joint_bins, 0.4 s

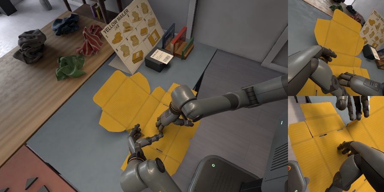R joints 21 13 -42 113 24 -105 27, 428 2 42, -39 -15 -91, 78 48 -41, 96, tips 17 -27 115, 31 119 115, 6 119 117, -19 120 113. L joints 2 20 -4 123 58 -77 60, 506 107 127, -16 -90 -40, -91 -2 41, 96, tips 17 13 122, 29 -106 123, 6 -106 125, -18 -107 121. Torso joints 660. Base. Camera 328 303 794, 36 -42 -83, -84 -53 -10

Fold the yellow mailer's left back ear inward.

128 128 128 128 128 128 128 255 128 128 128 128 128 128 128 128 128 128 128 128 119 130 138 130 135 136 113 255 128 134 125 129 122 125 128 122 124 127 122 125 128 128 128 128
